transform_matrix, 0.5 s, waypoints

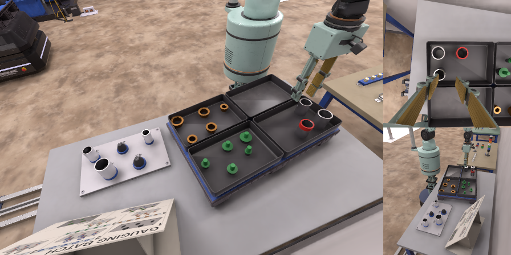R -93 -537 197, -2 0 -100, -100 0 2, 58. Base. Camera -648 -920 666, 16 62 -77, 94 -32 -7
matrix: 0.003 -1.000 -0.021 -0.093 -1.000 -0.003 0.001 -0.537 -0.001 0.021 -1.000 0.197; gripper: 0.058
base: 0.000 0.000 0.000

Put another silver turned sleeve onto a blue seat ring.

matrix: 0.004 -1.000 0.000 -0.065 -1.000 -0.004 -0.001 -0.542 0.001 0.000 -1.000 0.184
